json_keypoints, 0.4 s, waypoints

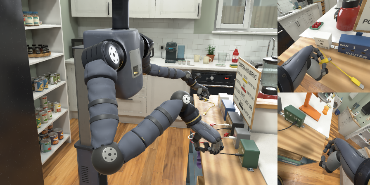R 450 -164 138, 0 0 -100, 100 0 0, 4, tips 18 33 106, 18 61 108, 6 43 74, -10 40 66, -22 39 59. L 397 681 54, 34 -29 -89, -64 -77 1, 4, tips 18 -34 106, 18 -60 107, 7 -45 63, -10 -43 56, -22 -42 51. Base. Camera 452 -962 607, -30 91 -30, 95 32 1
{"right": {"points": [450.2, -164.3, 257.7, 438.3, -164.4, 137.7, 462.2, -164.5, 137.7], "thumb": [17.6, 33.2, 106.1], "index": [18.3, 60.9, 107.5], "middle": [6.2, 43.3, 74.1], "ring": [-9.7, 40.5, 65.6], "little": [-21.6, 39.4, 59.5]}, "left": {"points": [355.8, 716.3, 160.9, 389.1, 672.3, 53.7, 404.2, 690.3, 53.6], "thumb": [18.2, -33.7, 105.7], "index": [18.3, -59.5, 107.5], "middle": [6.7, -44.9, 62.9], "ring": [-10.4, -42.7, 55.9], "little": [-22.0, -42.1, 50.9]}, "base": [0.0, 0.0, 0.000]}

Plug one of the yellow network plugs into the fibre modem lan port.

{"right": {"points": [449.7, -165.2, 258.1, 437.8, -164.8, 138.1, 461.6, -164.9, 138.1], "thumb": [18.1, 32.9, 106.1], "index": [17.8, 61.3, 108.1], "middle": [6.2, 43.3, 74.0], "ring": [-9.7, 40.5, 65.7], "little": [-21.4, 39.2, 59.0]}, "left": {"points": [355.2, 726.6, 160.9, 400.6, 695.8, 53.7, 408.4, 714.2, 53.6], "thumb": [18.7, -42.9, 100.0], "index": [20.8, -48.5, 101.4], "middle": [6.7, -44.9, 63.0], "ring": [-10.6, -43.0, 55.6], "little": [-21.6, -42.1, 50.9]}, "base": [0.6, 0.0, 0.000]}
